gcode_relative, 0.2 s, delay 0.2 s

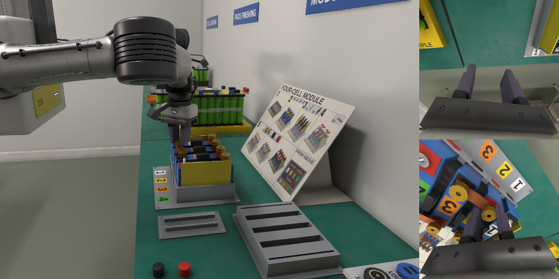R 455 -63 885, 1 0 -100, -82 57 -1, 25. L 460 200 989, 0 0 -100, -20 -98 0, 46. Base. Camera 413 -902 1164, 15 94 -32, 99 -15 2

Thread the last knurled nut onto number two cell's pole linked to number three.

T1 G91 G1 X0.4 Y-0.4 Z-0.1 A0.2 B0.2 C-25.4 S15.6
